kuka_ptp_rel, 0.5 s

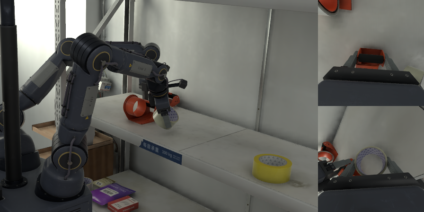R joints 32 -1 35 110 -11 40 45, 470 -222 63, 52 19 -83, -51 -71 -49, 87. L joints -30 53 18 50 -34 88 46, 541 -77 48, 10 0 -99, 1 -100 0, 73. Torso joints 539. Camera -678 -1325 543, 68 68 -27, 71 -70 5

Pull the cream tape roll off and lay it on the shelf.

R: PTP_REL {A1 -3.01, A2 0.41, A3 2.97, A4 2.31, A5 -27.59, A6 0.69, A7 11.84}
R: GRIP(77.1)
L: GRIP(63.4)
